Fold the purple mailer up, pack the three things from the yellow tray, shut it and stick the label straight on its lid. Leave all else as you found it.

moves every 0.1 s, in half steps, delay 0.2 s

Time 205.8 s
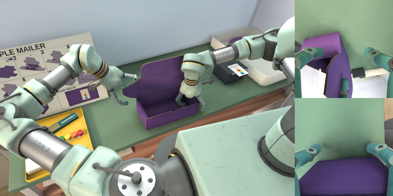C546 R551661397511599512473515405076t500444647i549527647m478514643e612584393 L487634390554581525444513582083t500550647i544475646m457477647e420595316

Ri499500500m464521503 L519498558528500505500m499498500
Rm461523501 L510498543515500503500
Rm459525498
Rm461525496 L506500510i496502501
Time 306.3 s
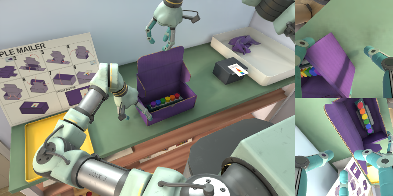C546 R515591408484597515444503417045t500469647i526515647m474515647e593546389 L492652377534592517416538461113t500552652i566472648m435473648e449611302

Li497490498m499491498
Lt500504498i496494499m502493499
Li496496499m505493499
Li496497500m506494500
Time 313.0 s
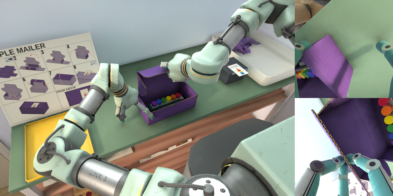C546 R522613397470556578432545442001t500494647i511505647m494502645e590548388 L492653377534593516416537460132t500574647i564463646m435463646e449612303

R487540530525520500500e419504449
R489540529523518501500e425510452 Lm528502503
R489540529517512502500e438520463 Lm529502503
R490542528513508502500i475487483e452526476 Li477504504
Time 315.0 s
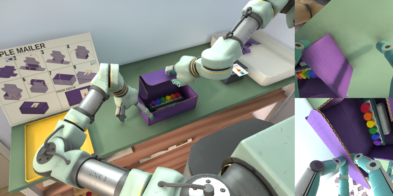C546 R526613389462568563439533428002t500495646i513509649m495503645e599540388 L492652377534593516416537460132t500574647i566464646m436463647e449612302

R494488517 Li470503503
R498494513492500498500 Lm529502502
R500498504
Li469503503
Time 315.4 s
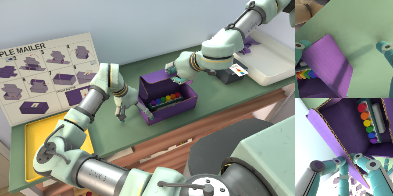C546 R525611390462573557441529425002t500495646i512508649m495503645e603540389 L492652377534593516416537460132t500574647i565464646m436463647e449611303

hold
hold
R503498498500500500500
Li469502503
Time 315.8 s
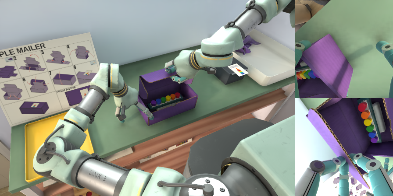C546 R525611391462573557440528425002t500495646i512508649m495503645e603540389 L492652377534593516416537460132t500574647i565464646m436463646e449611303

Li468502503m530502502
hold
hold
Rt500512492i479487485m516491488 Li468502503
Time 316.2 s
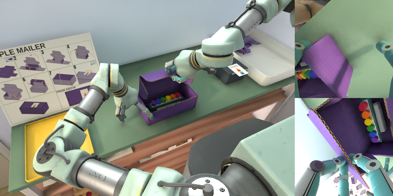C546 R525610390462572558440529425001t500495646i512508648m495503645e603540389 L492653377534593516416537460132t500574647i565464646m436463646e449611303

Rt500489501i500499496m495503500
Rt500463503i526514500m470518503
Rt500451502i533519500m456527502 L502496499500500500500i467502503m531503502
R503498501i535520499m457526499
Rt500479497i520512498m476514497
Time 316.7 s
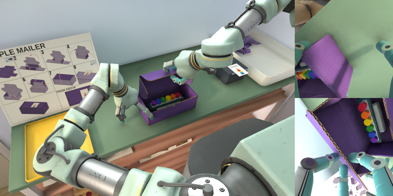C546 R525611390462573557441528425055t500462649i530518648m471517649e603540389 L492653377534593516416537460132t500574647i565463646m435462646e449611303

Rm492504498 Li467503503
Rt500497499m500499500 Lm532504502
hold
Ri501500500
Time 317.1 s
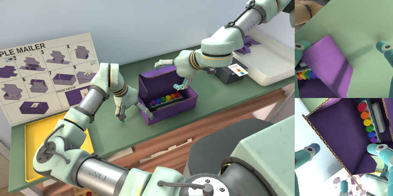C546 R525611391462573557441528425101t500442646i550529647m449530646e603540389 L492652377534593516416537460133t500574647i564463646m435462646e449611303

R503496498
R504496495496500497500
R505494493493500495500 Lm533504502
R505490488492502493500 Lm533505502
R506484485491502491500 Li466504503
R506478485491502491500
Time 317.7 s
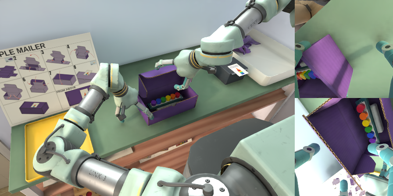C546 R526611390464575555441527424100t500442646i550529647m449529646e604540389 L492652377534593516416537460132t500574647i564463646m435462646e449611303

R504474491488504491500
R502470499488504491500 Lm534505502
R498468505488504491500 Li466504502
R497468511490502490500
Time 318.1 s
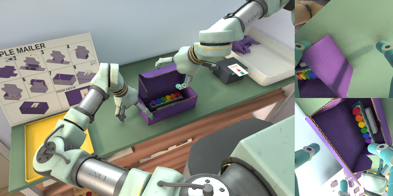C546 R526608388469580551441526424100t500442646i550529647m449529646e604538388 L492652377534593516416537460132t500574647i564463646m435463646e449611303

R494468515490502490500
R493468516491502491500
R493470516491504491500 Lm535505501
R492474518488502491500
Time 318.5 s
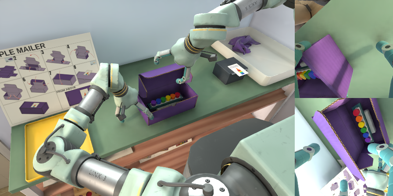C546 R525602390475585546441524423100t500442646i550529647m449529646e604536387 L492653377534593516416537460132t500574647i564463646m435463646e449611303

R491480521485502490500
R492486523483502491500
R492492523481502490500
R492496523479500491500 Lm536506502
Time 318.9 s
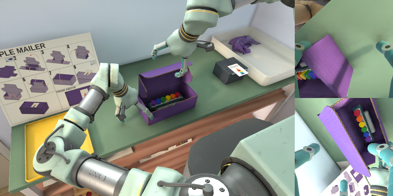C546 R523599394481590539441522422100t500442646i550529647m449529646e603536386 L492652377534593516416537460132t500574647i564463646m435463646e449611303

R492500523478500489500
R491502525479500491500
R491502525479500491500 Li465505502
R489502526479500491500
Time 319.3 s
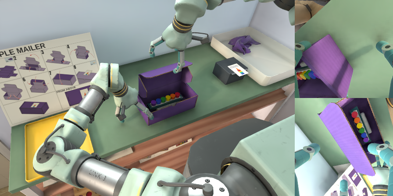C546 R522599397486595529442516420100t500442646i550529647m449529646e601538387 L492652377534593516416537460132t500574647i564463646m435463646e449611303

R490504524478500489500 Lm537506502
R490506524480500488500
R490506524481500490500
R491508525481500490500
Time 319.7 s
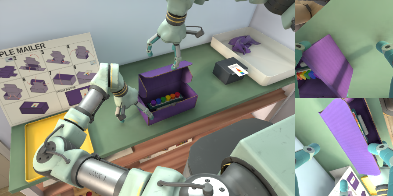C546 R520600401492598517443509418100t500442646i550529647m449529646e596541387 L492652377534593516416537460132t500574647i564463646m435463646e449611303

R491508525479500491500 Lm538506502
R491508525479500491500
R492508523479500491500
R493506520483500494500
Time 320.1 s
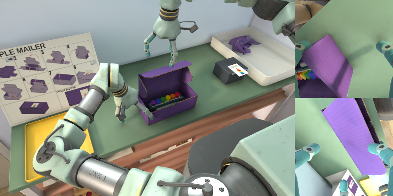C546 R518602405498600505443503418100t500442646i550529647m449529646e589544386 L492653377534593516416537460132t500574647i564463646m435463646e449611303

R496504514488500495500
Lm539506502
R503500501
hold
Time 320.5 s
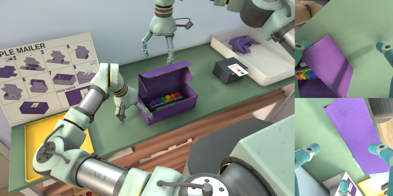C546 R516603408502600495444497418100t500442646i550529647m449529646e580549383 L492653377534593516416537460132t500574647i564463646m435463646e449611303

Li464505502
hold
hold
Lm540506502
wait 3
R504508495
R506518494 Li464505501
R508528493 Lm541506502
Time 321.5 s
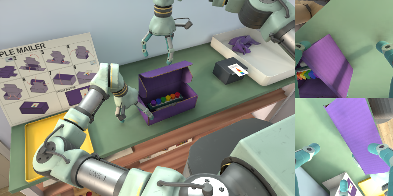C546 R516603409502600495444497418100t500442646i550529647m449529646e580549383 L492652377534593516416537460132t500574647i564463646m435463646e449611303

R509530495
R511534487500498500500
R513538479t500504500i497498500m504498500 Li463505502
R515534473500496500500t500505500i494497500m506497500
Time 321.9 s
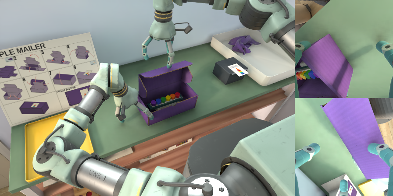C546 R517609408502600495444497418100t500442646i550529647m449529646e582551385 L492652377534593516416537460132t500574647i565463646m436463647e449611303

R514528476500498500500t500511500i485491499m515492499
R513520479t500517499i477487497m522487497 Lm541506501
R511518483t500515498
R511518483503500501500t500498500i505503501m494503501 Li462505502
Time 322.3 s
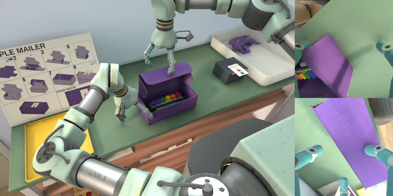C546 R518614404502600495445497417072t500454646i537522646m464521646e586553388 L492652377534593516416537460132t500574647i564463646m436463647e449611303

R510520485506500503500t500492501i513507502
R510520485507500505500i515508502m487508502
R510518485507500505500t500503500i505503501m500501500
R511516483510500506500i500500501m503498500
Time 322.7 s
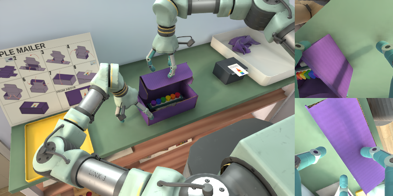C546 R520617402501600498445499417079t500453646i542524646m459523647e589553390 L492652377534593516416537461132t500574647i564463646m436463647e449611303

R513516482513500507500t500504500i497498501m504498500
R513518482516500507500i496498500
R512518480517500509500t500501500i498499500m502499500e517496506 Li461505502
R512516480518500508500m501499500
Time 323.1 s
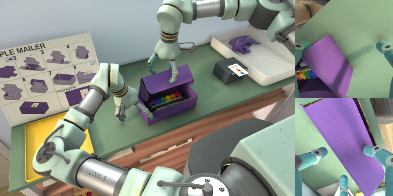C546 R521621399498600504445502417073t500457646i541524647m462522647e592554392 L492652377534593516416537461132t500574647i564463646m436463647e449611303

R512516480519500510500t500505500i494496499m507496499 Lm542506500
R514518476522500511500i493496499m507496499
R517522472526500513500t500506500i492495499m508496499
R518524474525500511500t500506499i492496499m508496499
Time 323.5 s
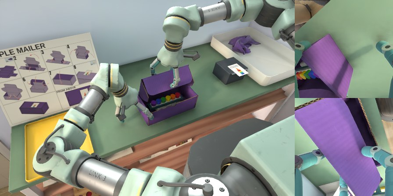C546 R522623396493599515444508417068t500460646i539522646m465520646e596552392 L492652377534593516416537461132t500574647i565463646m436463647e449611303

R514522476522500511500 Li460505502
R513522482518500508500m506497499
R511524483517500509500t500503499i496497499m504498499
R512526484516500507500t500503500
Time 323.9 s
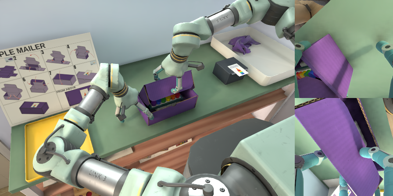C546 R524626393487595527444515419062t500462646i536521646m467518646e598551393 L492652377533593516416537461132t500574647i565463646m436463647e449611303

R512528484516500507500i496498500m503499500
R510528485513500507500t500501501i497498500m502501501
R509528488510500506500t500497501i499499500m499503501 Li459505502
R509526491510500506500t500495501i499499500m497504501
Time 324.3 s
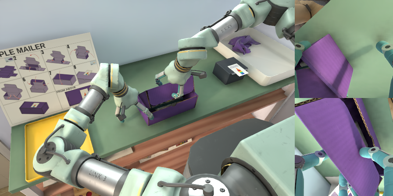C546 R525630390482591537443521421061t500464646i537521647m468517646e597551393 L492652377533593516416537460132t500574647i564463646m436463647e449611303

R507524492509500504500m496504501
R507522492t500495501m497504501
R506520494m498504500
R507518496t500496501i496498500
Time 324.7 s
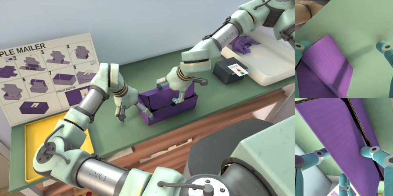C546 R526634389479588542442523422067t500461646i538522647m464519647e596553393 L492652377534593516416537460132t500574647i564463646m436463647e449611303

R507518496t500496500i495498499
Rm501503500
Rt500499500i496498499m502502500 Lm542505500
Rt500506499i493496498m508498499 Li458505501
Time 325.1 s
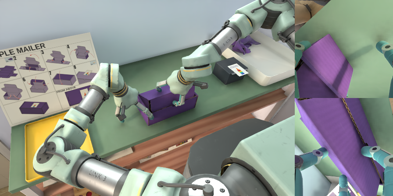C546 R526636388479588542442524422071t500458646i539522647m461520646e595554393 L492652377534593516416537460132t500574647i564463646m436463647e449611303

Rt500507499i492495498m509497499
hold
hold
Rm508498499
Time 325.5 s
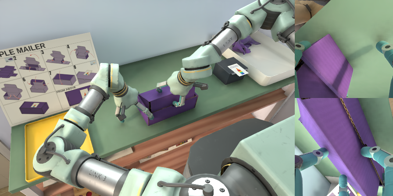C546 R526636388479588542442523422068t500459646i538522646m463519646e595554393 L492652377534593516416537460132t500574647i564463646m436463647e449611303

R503502501497500499500t500504500i494496499m506499499
R504502500493500495500t500498500i499499500m500502500
R503500498484500493500t500491500i505503500m494506500
R503498498478500489500t500488500i507504500m491508500 Li457505501
R503494498473500488500t500489500i507504500m492509500 Lt500508500i464500506m535500505
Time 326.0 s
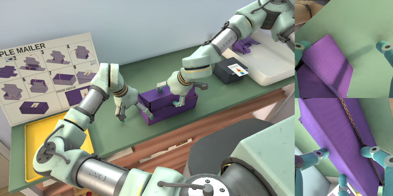C546 R526637388479589541442523422067t500460646i538522646m464518646e595555393 L492652377534593516416537461132t500574647i564463646m436463647e449611303

R503492498472500486500i504502500m494507500 Lt500516496i475494505m524494504
R503490496472500486500t500498500m497505500 Lt500518493i483490502m516490501
R503492498472500486500t500501500 Lt500514492i486491500m513490499
R503496498473500488500 Lt500508495i490491500m509490499
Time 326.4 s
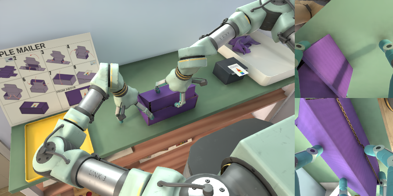C546 R527636387485595529444516419089t500447646i545526647m454526646e597556394 L492652377534593516416537460140t500582646i565461647m435461647e449611303

R506504494474500487500m502503501 Li492491499m507490499
R507512492478498489500 Li495491498m504490498
R507520487486498492500t500500501m503503501 Lt500499500i498493498m501492498
R507524487m504503500 Lt500499500i501495498m497494497
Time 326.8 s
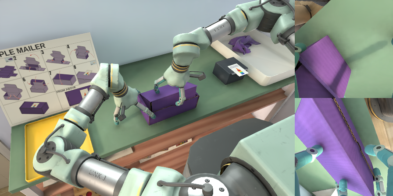C546 R527636387492599514444507417090t500448646i545526647m452526646e597558395 L492653377533593516416537460142t500596638i566452645m434452645e449611303

R508526489 Li503497498m495497497
R509524491m505502500 Li506497497m491500497
R508520493i498499500m503501500 Li507499497m488504497
R504516495t500505499i493496499m507496500 Li508501496m490505497
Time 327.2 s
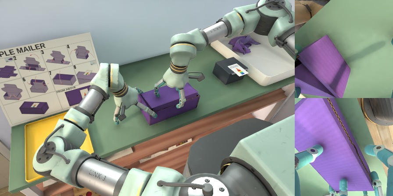C546 R528639385495600508445504417091t500447647i545526647m452527646e597562396 L492652377534593516416537461142t500596638i569446642m431445641e449611303

R503514498t500509499i488493499m512492499 Li508504497m492506498
R503514498t500511499i489494499m514491499 Li507506498
R504514500t500504500i496498500m509495500 Li505505499
R503514498t500499500i503502500m501499500
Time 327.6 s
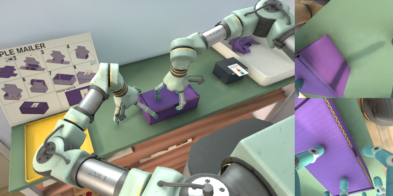C546 R528642384495600508445504417080t500452646i539522646m456525646e596563396 L492652377534593516416538460142t500596638i577448639m420450638e449611303

R503516498t500497501i506503501m498501501
Rt500496501i506503501m497502501 Li501500500
R504516500t500496501i505503501m496503501
Rm495504501
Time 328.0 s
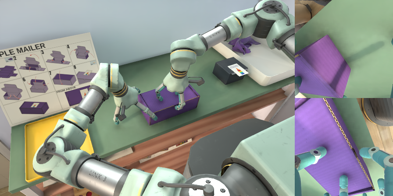C546 R528643384495600509445505417072t500454646i538522646m462521645e596563396 L492652377534593516416538460142t500595638i582453638m418453638e449611303

Rt500496500i503502500 L503498501
Rt500495501
Rm494505502
Rt500495501
Ri501501500
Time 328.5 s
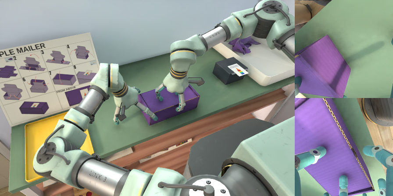C546 R528643384495599509445505417076t500454646i543525647m462521645e596563396 L492652377534593516416538460142t500595638i583452638m418453638e449611303

L501500502
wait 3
L500498500
hold
hold
R505508502e497502499
R505500502
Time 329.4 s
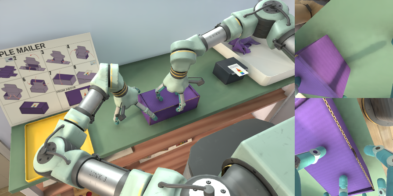C546 R528643384495599509445505417077t500454646i544525647m462521645e596563396 L492653377534593516416538460142t500595638i583452638m418453638e449612303

R505492502
R504484503
R501484502
Rt500498500i501501500m496502500
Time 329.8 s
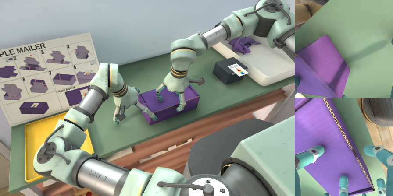C546 R528642384496600508445504417082t500450647i544525647m460523646e596562396 L491653378534593516416538460142t500595638i583452638m418453638e449612303

hold
Rt500499500m499501500
Ri501500500
hold
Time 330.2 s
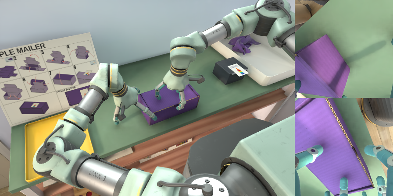C546 R528641385496600508445504417088t500448647i545526647m455526647e596561396 L491653377534593516416538460142t500595638i583452638m418453638e449611303

hold
hold
R502498499
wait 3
R502474499500494500500t500504500i496498500m503498500 L485498490
R504448500502488499500t500512500i490494500m510494500 L463494479
R519418510504480500500t500512500i490494500 L441478468
R538408520506474499500t500512500i490494500m510494500 L432456464
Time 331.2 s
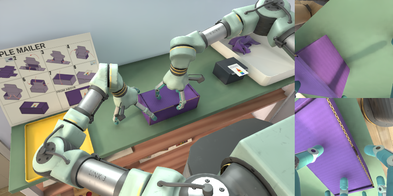C546 R528638385496600508447504415079t500453647i541524647m458524647e596559395 L489653376534593516416537460142t500595638i583452638m418453638e448611301

R567416538506470499500t500503499i496497499m504497499 L445426471
R589430554505468497500t500508498i489494497m511493497 L466404480
R606442563505468497500t500505500i496498500m505497500 L485402490
R610446567505468497500i497499501 L495418496
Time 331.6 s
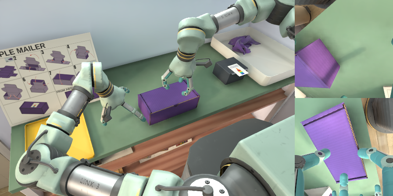C546 R536624390495599511461508408056t500464646i531518646m469518646e607550395 L479643371534593516416538460142t500595638i583452638m418453638e444604295

R609448565505468497500t500503501i498499501m502499501 L498448497
R607448564505468497500t500503499i496497499m505497499
R606448563505470497500t500509497i488493496m512493496
R607448564505470497500t500504500i497498500m504498500
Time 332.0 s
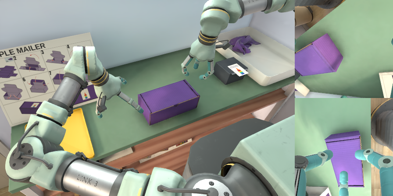C546 R552617400494599512477511403047t500469647i527516646m472516647e622546395 L478633371534593516416537460142t500595638i583452638m418453638e443599296

R607446564506470499500i499499501m502499501
R607448564506470499500t500501502i500500502m500500502
R593454556506472499500t500503501i498499501
R574464543503478498500t500503499i497498499m504498499
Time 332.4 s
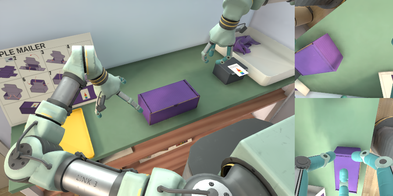C546 R571607413493599514496514401035t500474646i522513646m479512646e645543392 L478633371534593516416538460142t500595638i583452638m418453638e443598295

R546476525503486496500t500509496i489494495m512493495
Rt500503499i497499499m503498499
Rt500506499i494497498m506497498
Rt500496502i505503503m494504503
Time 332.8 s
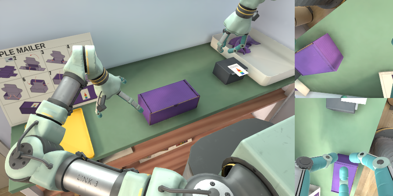C546 R581603419492599515506516401019t500481644i515509643m486508644e653542389 L478633371534593516416537460142t500595638i583452638m418453638e443598296

Rt500496502
Rm494503502
hold
hold
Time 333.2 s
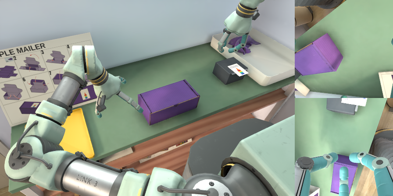C546 R581603419493599515507516401028t500478646i519511646m481511646e653542389 L478633371534593516416537460142t500595638i583452638m418453638e443598296

R499498498 L501496497
hold
hold
hold
hold
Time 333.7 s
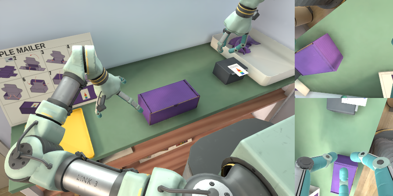C546 R581603419493599515507516401030t500477647i520511646m480511646e653542389 L478633371534593516416537460142t500595638i583452638m418453638e443598296

B497497500
B489488500
B478476499
B472469499
B473471499
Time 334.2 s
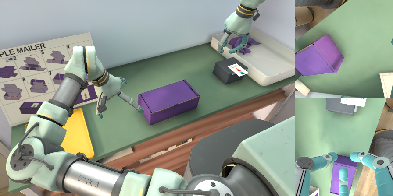C546 R584603417494599515507516401030t500477647i520511646m480511646e659542387 L482634369535592516417538460142t500595638i583452638m418453638e448598294

B482481500
hold
hold
hold
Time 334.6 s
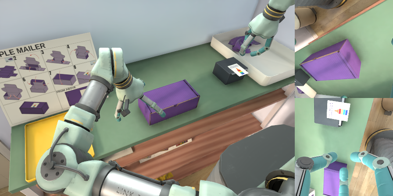C546 R601602413492598516506516402030t500477647i520511646m480511646e670542384 L498631365533593516416537461142t500595638i583452638m418453638e459598291

R496498497500500500500 L496500497
hold
hold
hold
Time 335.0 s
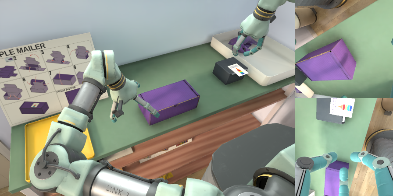C546 R596603414493599515506516401030t500477647i520511646m480511646e669542384 L493633366534593516416538460142t500595638i583452638m418453638e458598291

hold
hold
R496498500
hold
